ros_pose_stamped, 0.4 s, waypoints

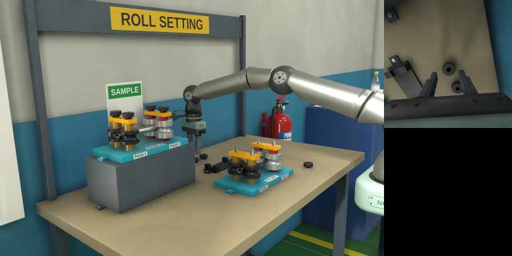R 143 -711 905, 0 1 -100, -26 -97 -1, 45. Base. Camera 1135 193 1272, -72 -66 -20, -67 74 -3
pose: {position: {x: 0.1431, y: -0.7106, z: 0.9051}, orientation: {x: -0.991, y: 0.131, z: -0.001, w: 0.003}}
gripper: {position: 0.0446}
base: {forward: 0.0000, left: 0.0000, turn_left: 0.000}

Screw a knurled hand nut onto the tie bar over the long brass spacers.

pose: {position: {x: 0.1429, y: -0.7127, z: 0.8694}, orientation: {x: -0.992, y: 0.128, z: -0.001, w: 0.000}}
base: {forward: -0.0001, left: 0.0000, turn_left: 0.000}
